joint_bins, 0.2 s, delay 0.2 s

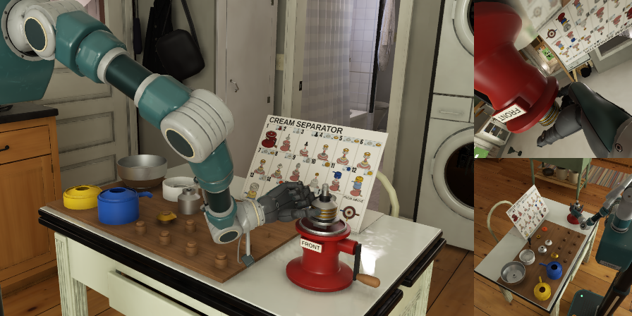R joints 10 66 -66 84 -57 -87 45, 414 -571 945, 18 -94 28, 98 19 0, 63, tips 14 -7 125, 15 100 125, 7 43 73, -10 41 64, -21 39 59. Torso joints 815. Camera -517 -962 1329, 80 53 -27, 56 -83 2

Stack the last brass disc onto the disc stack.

125 130 130 145 132 122 121 168 128 128 128 128 128 128 128 128 128 128 128 128 128 128 128 128
